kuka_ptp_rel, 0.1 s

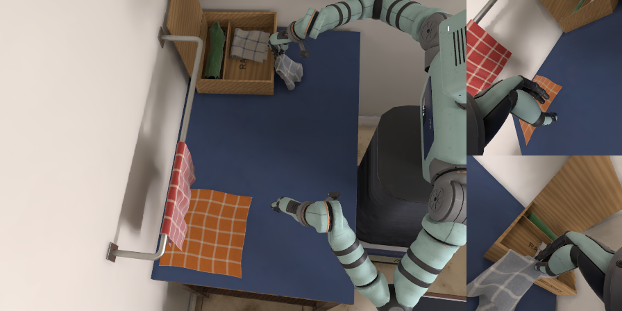R joints 34 55 -16 116 68 -106 81, 524 -309 140, 4 -4 -100, 98 -17 5, 0, tips 11 31 105, 19 41 105, 3 44 106. L joints 22 48 -9 132 73 -99 55, 449 231 132, 8 -3 -100, -94 34 -8, 30, tips 13 -18 104, 18 -61 105, 3 -61 105. Torso joints 226. Base. Camera 453 565 1364, 13 -37 -92, -99 -12 -9

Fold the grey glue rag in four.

R: PTP_REL {A1 0.46, A2 -0.05, A3 -0.25, A4 0.08, A5 0.63, A6 -0.80, A7 0.58}
L: PTP_REL {A1 -0.28, A2 -0.01, A3 0.33, A4 -0.06, A5 0.11, A6 0.74, A7 -0.96}
